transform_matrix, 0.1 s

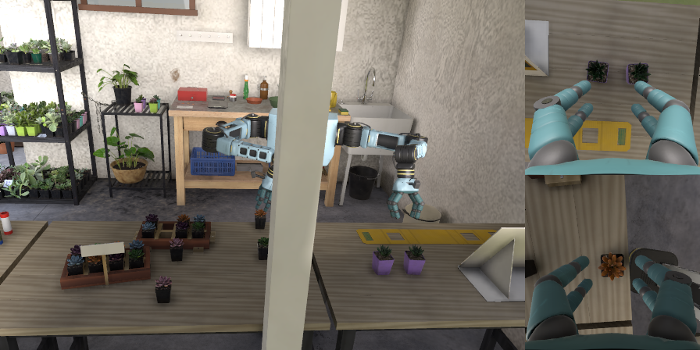R 387 -129 115, 5 -30 -95, -99 -15 0, 61, tips 19 -39 131, 19 38 131, -19 38 131, -19 -38 131. L 533 419 211, 36 9 -93, 26 -97 1, 57, tips 19 37 131, 19 -37 131, -19 -37 131, -19 37 131. Base. Camera 1893 62 886, -91 -12 -39, -15 99 5
right matrix: 0.144 -0.988 0.049 0.387 -0.942 -0.153 -0.299 -0.129 0.303 -0.003 -0.953 0.115; gripper: 0.061; thumb: 0.019 -0.039 0.131; index: 0.019 0.038 0.131; middle: -0.019 0.038 0.131; ring: -0.019 -0.038 0.131
left matrix: 0.894 0.260 0.364 0.533 0.244 -0.966 0.090 0.419 0.375 0.008 -0.927 0.211; gripper: 0.057; thumb: 0.019 0.037 0.131; index: 0.019 -0.037 0.131; middle: -0.019 -0.037 0.131; ring: -0.019 0.037 0.131
base: 0.000 0.000 0.000

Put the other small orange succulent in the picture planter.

right matrix: 0.141 -0.989 0.044 0.385 -0.942 -0.147 -0.300 -0.126 0.303 0.001 -0.953 0.113; thumb: 0.019 -0.038 0.131; index: 0.019 0.039 0.131; middle: -0.019 0.039 0.131
left matrix: 0.895 0.259 0.364 0.533 0.244 -0.966 0.089 0.418 0.375 0.009 -0.927 0.211; gripper: 0.058; thumb: 0.019 0.038 0.131; middle: -0.019 -0.038 0.131
